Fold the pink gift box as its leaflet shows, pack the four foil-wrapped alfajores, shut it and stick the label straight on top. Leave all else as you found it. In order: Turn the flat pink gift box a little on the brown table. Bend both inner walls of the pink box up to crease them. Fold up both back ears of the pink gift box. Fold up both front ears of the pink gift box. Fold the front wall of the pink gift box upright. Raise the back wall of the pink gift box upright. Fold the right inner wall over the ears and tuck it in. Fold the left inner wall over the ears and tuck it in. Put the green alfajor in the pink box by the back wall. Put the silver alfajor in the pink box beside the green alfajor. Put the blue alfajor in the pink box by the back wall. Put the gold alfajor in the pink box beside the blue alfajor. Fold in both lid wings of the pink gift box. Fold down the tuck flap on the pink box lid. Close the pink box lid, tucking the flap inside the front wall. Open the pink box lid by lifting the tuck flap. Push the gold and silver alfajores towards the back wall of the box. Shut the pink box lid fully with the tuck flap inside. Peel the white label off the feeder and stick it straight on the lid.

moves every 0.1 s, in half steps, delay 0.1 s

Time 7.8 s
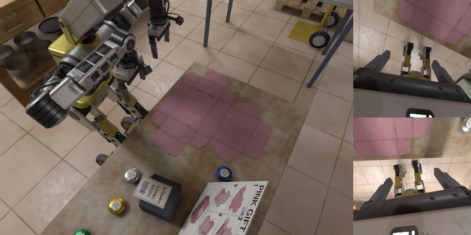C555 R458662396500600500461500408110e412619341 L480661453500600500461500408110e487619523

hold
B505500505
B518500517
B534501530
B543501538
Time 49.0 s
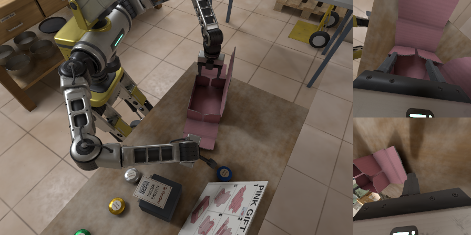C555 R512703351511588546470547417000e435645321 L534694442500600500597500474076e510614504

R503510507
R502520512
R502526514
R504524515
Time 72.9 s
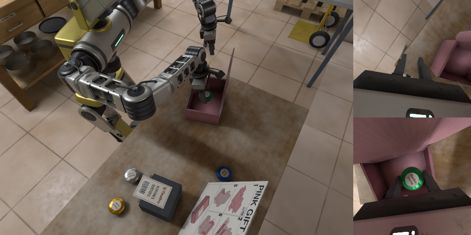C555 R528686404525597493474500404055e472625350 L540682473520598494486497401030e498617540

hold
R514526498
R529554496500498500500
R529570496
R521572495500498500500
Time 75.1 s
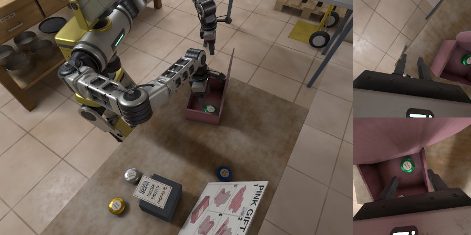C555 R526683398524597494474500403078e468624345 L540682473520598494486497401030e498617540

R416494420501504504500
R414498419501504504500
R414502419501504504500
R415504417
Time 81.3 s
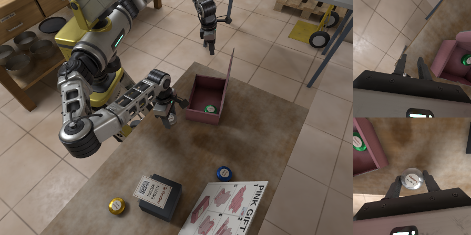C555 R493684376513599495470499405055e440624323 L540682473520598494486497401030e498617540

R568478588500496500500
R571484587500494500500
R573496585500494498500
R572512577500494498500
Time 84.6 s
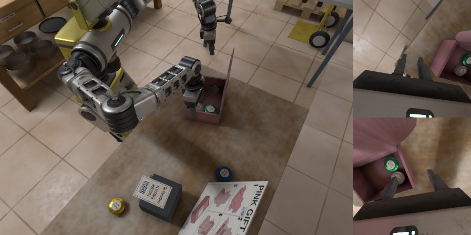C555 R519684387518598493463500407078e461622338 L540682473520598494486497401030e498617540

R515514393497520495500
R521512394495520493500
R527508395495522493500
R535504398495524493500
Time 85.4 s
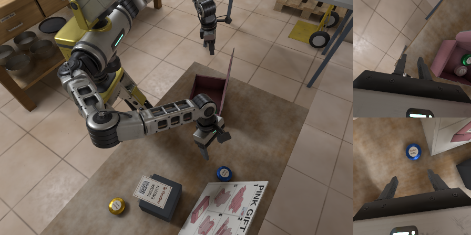C555 R532688340523595479433499426078e451626329 L540682473520598494486497401030e498617540

R544526446493526491500
R526530471493520493500
R512520490497512495500
hold
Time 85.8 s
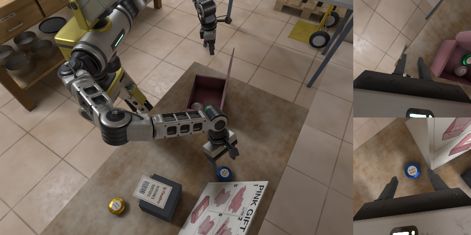C555 R540693330523593471421500438078e457630333 L540682473520598494486497401030e498617540

hold
hold
hold
R503530496
R507560491
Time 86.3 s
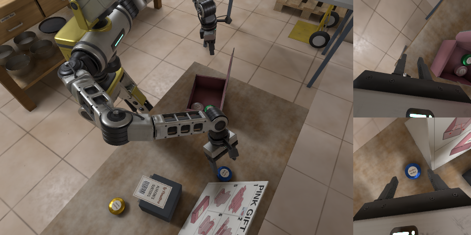C555 R540694330523593471421501439078e457630333 L540682473520598494486497401030e498617540

R510574489
R509568491
R505548493
R505526495
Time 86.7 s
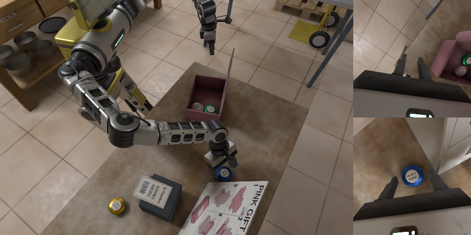C555 R542708328523593471421500439078e460637335 L540682473520598494486497401030e498617540

hold
R500502500
hold
R500500500500500500497
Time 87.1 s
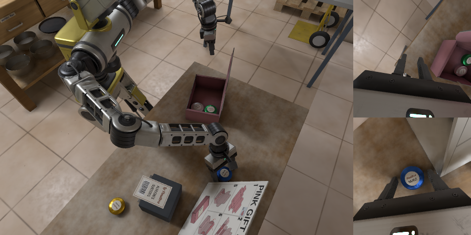C555 R542710327523593471421501439078e461639336 L540682473520598494486497401030e498617540

R500500500500500500496
R500500500500500500497
hold
R500500500500500500497
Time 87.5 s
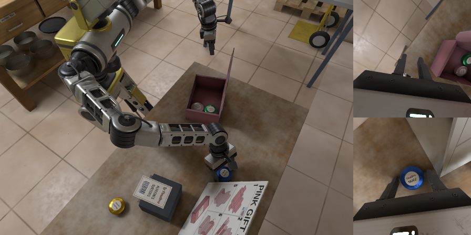C555 R542711327523593471421501439073e461639336 L540682473520598494486497401030e498617540

hold
R500500500500500500497
hold
R500500500500500500497
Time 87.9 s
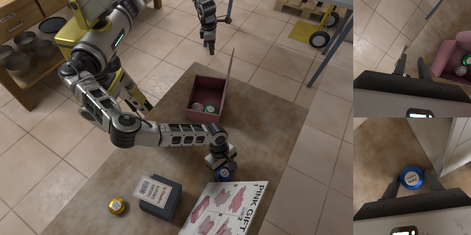C555 R542711327523593471421501439067e461639336 L540682473520598494486497401030e498617540

hold
R500500500500500500497
hold
R500500500500500500497
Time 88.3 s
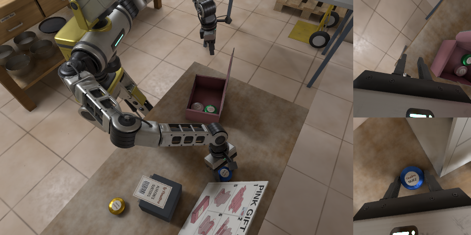C555 R542711327523593471421501439061e461639336 L540682473520598494486497401030e498617540

hold
R500500500500500500497
hold
R500496500
R500488500
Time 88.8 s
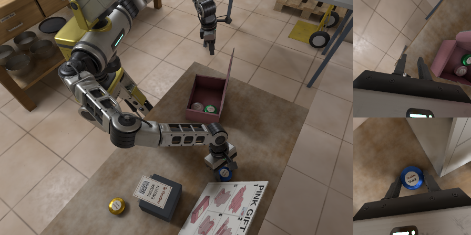C555 R542711327523593471421501439056e461639336 L540682473520598494486497401030e498617540

R492468511500496500497
R475440531505486497496
R458428553507480497508
R448436569505480497500
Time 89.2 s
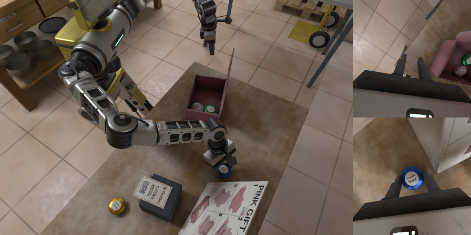C555 R541706329524593472422501437055e457635333 L541682473520598494486497401030e498617540

R446450583504482499500e463464479
R449458592504484501500
R454462599502484500500
R461468604500484500500
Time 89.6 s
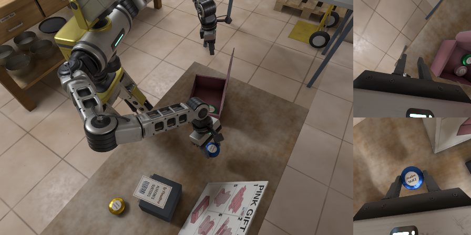C555 R529692347531593479433505426055e448628327 L540682473520598494486497401030e498617540

R471472607500482500500
R480476610502482500500
R490478612502484500500
R500480611500484500500e554476550
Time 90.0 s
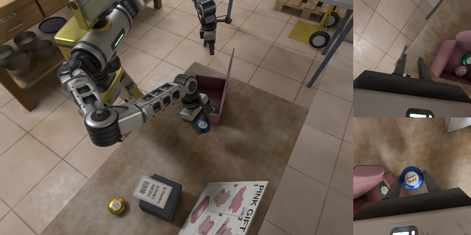C555 R523685370533593483443506418055e452624330 L540682473520598494486497401030e498617540

R510482613498484500500
R519486612498484500500
R527488611498482500500
R531494607498482500500
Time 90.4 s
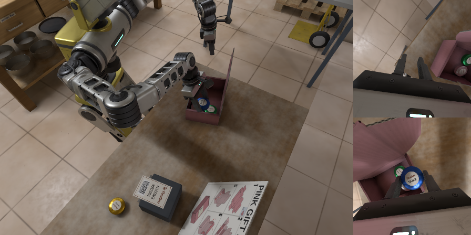C555 R524682394535593486453505412055e464620343 L540682473520598494486497401030e498617540

R538500606498482502500
R542508603498480502500
R541516585496478499500
R531524555496480499500
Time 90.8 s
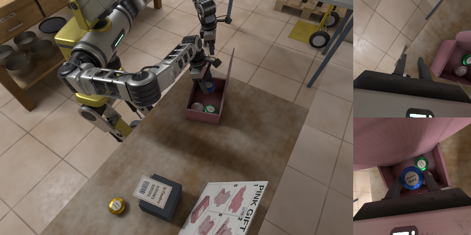C555 R532682417535593489466502406055e476620361 L540682473520598494486497401030e498617540

R519522525498486500500
R509512507
hold
hold
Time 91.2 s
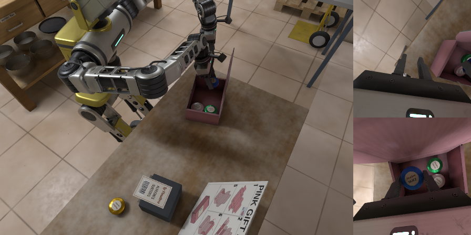C555 R537686424537593491476500403055e480623368 L540682473520598494486497401030e498617540

hold
R505528497
R510558497
R512572498
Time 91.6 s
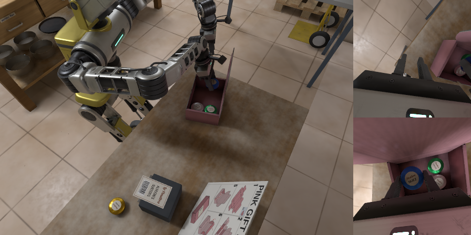C555 R537690424536593491476500403055e480625368 L540682473520598494486497401030e498617540

R512570498
R512568498
R512564498
R508546497
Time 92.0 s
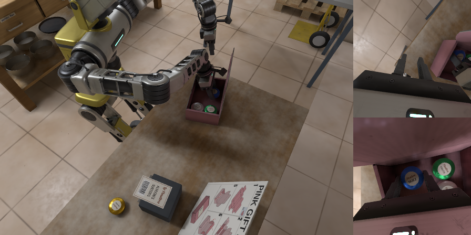C555 R540705423536593491476500403055e482633370 L540682473520598494486497401030e498617540

R504524499500498500515
hold
R502502500
hold
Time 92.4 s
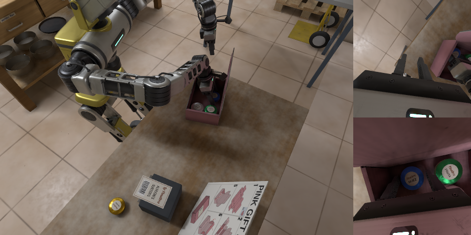C555 R541710423537593491476500403070e482637371 L540682473520598494486497401030e498617540

R500500500
hold
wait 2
R492458503
R481418503
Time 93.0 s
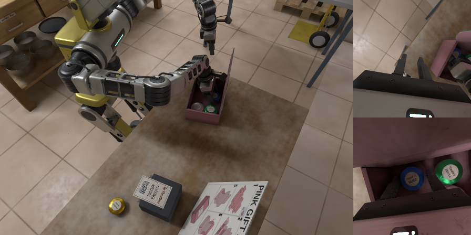C555 R541710423537593491477500403070e482637371 L540682473520598494486497401030e498617540

R479400505
R476406499500502500508
R465420473500506500500
R450436440500510502500e466450441
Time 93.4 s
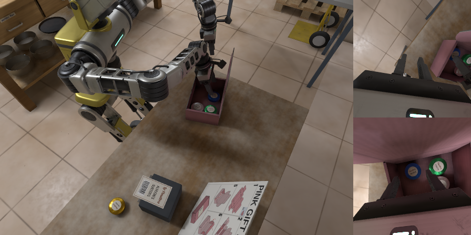C555 R538693424537593492477501403070e480626368 L540682473520598494486497401030e498617540

R439458419500512502500
R434478412500512502500
R432492410500510502500
R430496409500508502500
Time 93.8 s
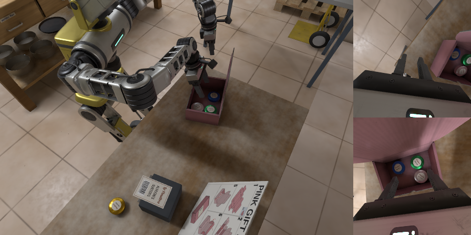C555 R525681409536593489469500405078e471618352 L540682473520598494486497401030e498617540

R430500409500508502500
R430502409500508502500
R430504409500508500500
R428504409500506500500e400510433
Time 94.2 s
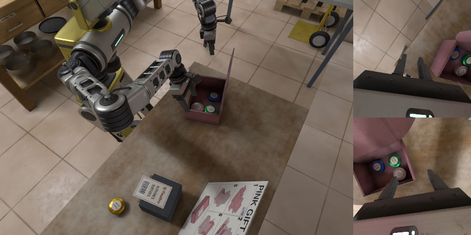C555 R512680392535593487464501407078e455618335 L540682473520598494486497401030e498617540

R428504409498506502500
R430504411500506502500
R430504411500506502500
R430504411500506502500
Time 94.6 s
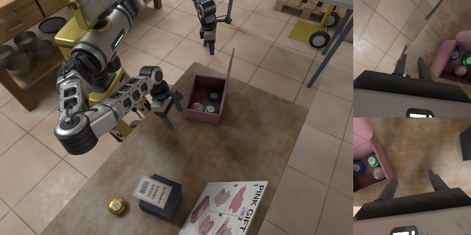C555 R494680370534593485459501409078e432623321 L540682473520598494486497401030e498617540

R432504412498506500500
R432502412498508500500
R430502411500508502500
R430504411500506502500
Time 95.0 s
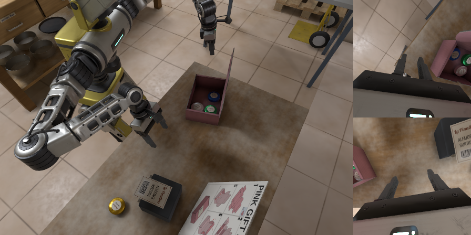C555 R479681351534593483455500411078e404634316 L540682473520598494486497401030e498617540

R430504411500506500500
R430504409500508500500e397564546
R430506409498508502500
R432508412498508500500
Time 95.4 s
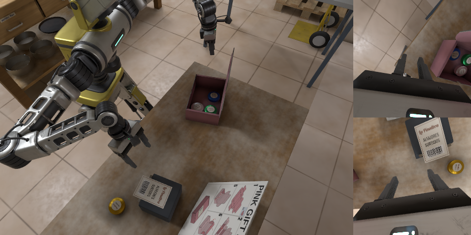C555 R464682332533593482451501413078e378647324 L540682473520598494486497401030e498617540

R432510410500508500500
R434514410500508500500e451530544
R438526410498510502500e462526537
R445536418498512500500e473520531
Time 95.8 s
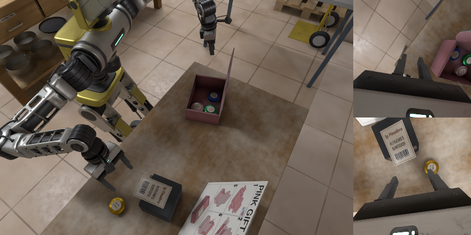C555 R451683315532593481447501415078e364655335 L540682473520598494486497401030e498617540

R464542440498512500500
R484542467498508500500
R498526488
R500508498500502500500
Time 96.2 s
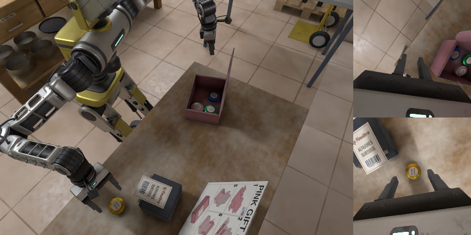C555 R441692300530593478440500420078e360658339 L540682473520598494486497401030e498617540

hold
hold
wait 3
R502500500
hold
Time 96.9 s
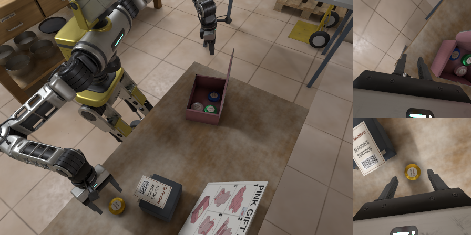C555 R441693299530593477439500421078e360657339 L540682473520598494486497401030e498617540

hold
hold
R504530499e504508501
R509560495
R509572493
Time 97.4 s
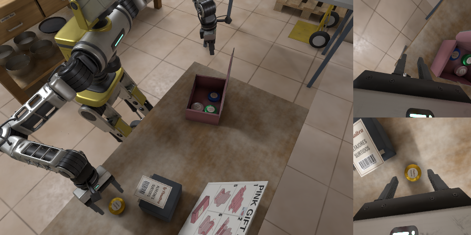C555 R442698299530593477439500421078e360658339 L540682473520598494486497401030e498617540

R509568495
R508548497
R507524497
R502508498
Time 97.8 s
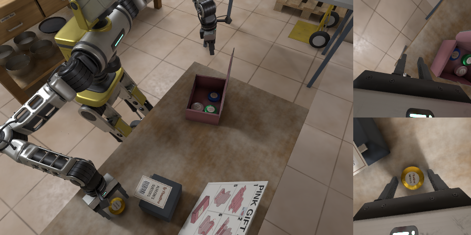C555 R444710298530593477439500421078e361657338 L540682473520598494486497401030e498617540

R500502500
hold
R500500500500500500497
hold
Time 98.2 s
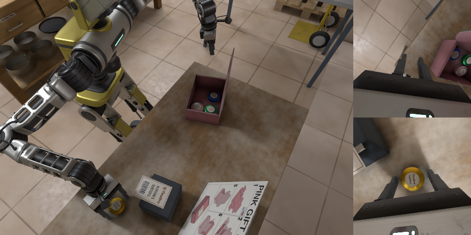C555 R444711298530593477439500421077e361657338 L540682473520598494486497401030e498617540

R500500500500500500497
hold
R500500500500500500497
hold
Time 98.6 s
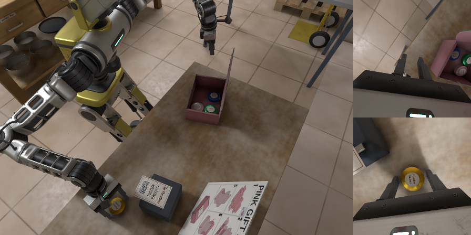C555 R444711298530593477439500421069e361657338 L540682473520598494486497401030e498617540

R500500500500500500497
hold
R500500500500500500497
hold
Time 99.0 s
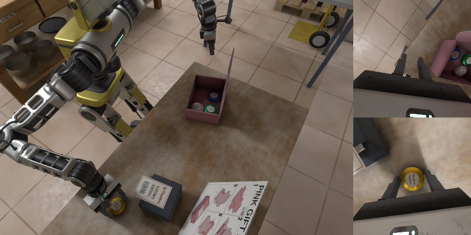C555 R444711298530593477439500421063e361657338 L540682473520598494486497401030e498617540

R500500500500500500497
hold
R500500500500500500497
hold
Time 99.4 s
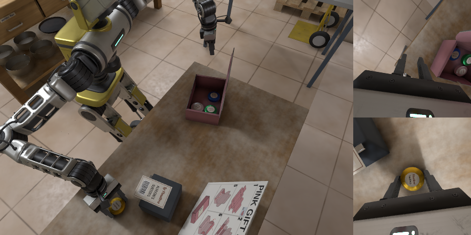C555 R444711298530593477439500421057e361657338 L540682473520598494486497401030e498617540

R500500500500500500497
hold
R500496500
R500490500
R502468512505500505497
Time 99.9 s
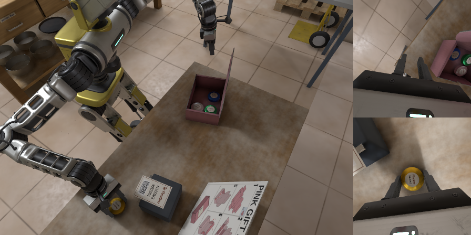C555 R444710298530593477439500421056e361657338 L540682473520598494486497401030e498617540

R507436535517500510496
R516422561522502513508e526482471
R527430583520500513500e533486468
R536444592517498510500e541482465
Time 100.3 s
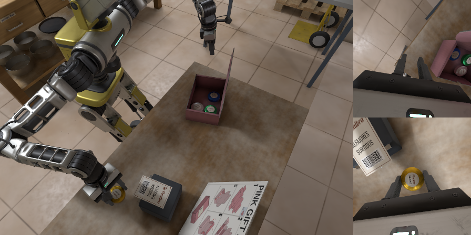C555 R446697307523596488438505421055e364654334 L540682473520598494486497401030e498617540

R545454597515498508500e552478461
R553460596511498506500
R557466595509496505500
R561472595509494505500
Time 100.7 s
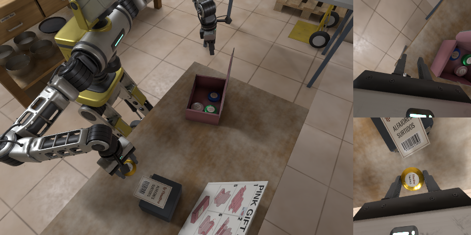C555 R457688328518598497439509421055e374649326 L540682473520598494486497401030e498617540

R565476594508494503500
R568478590506494501500
R570480589504494501500
R573482587502494498500e611438489
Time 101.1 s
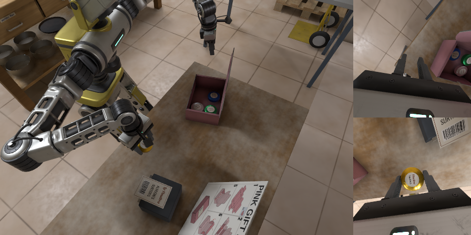C555 R471682347515599502443511419055e394638318 L540682473520598494486497401030e498617540

R572484589502494498500e613442500
R573486587502494498500e615446512
R572490589502492498500e616452524
R572490589501492496500e610456534
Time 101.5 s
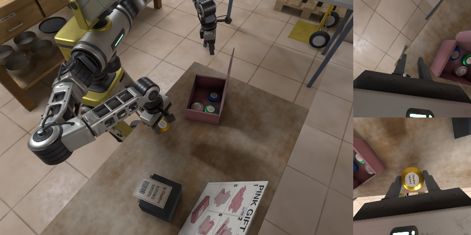C555 R486679366515599504446511416055e419626318 L540682473520598494486497401030e498617540

R570492591499492496500e609464544
R570494591499490496500e606470553
R568496592499490496500e600476563
R565498594497490493500e593480570
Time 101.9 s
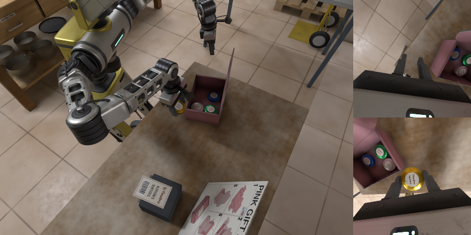C555 R501678386516599504453511413055e443617327 L540682473520598494486497401030e498617540

R564500594495490493500e588484577
R561504595495488493500e581490582
R559506597493488491500
R555514597489486490500
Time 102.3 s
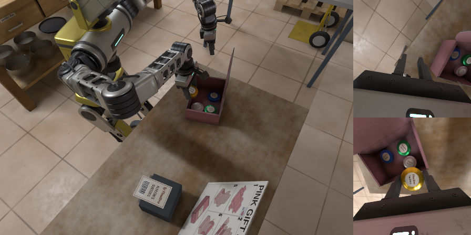C555 R514679407520598502460510409055e463614344 L540682473520598494486497401030e498617540

R553520596488482488500
R545526579486480488500
R529528549486482488500
R517522521489488490500
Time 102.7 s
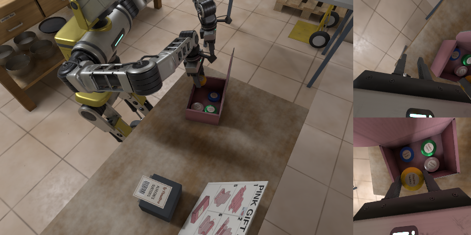C555 R523683424526596496471504404055e476615364 L540682473520598494486497401030e498617540

R507510505495494495500
hold
hold
hold
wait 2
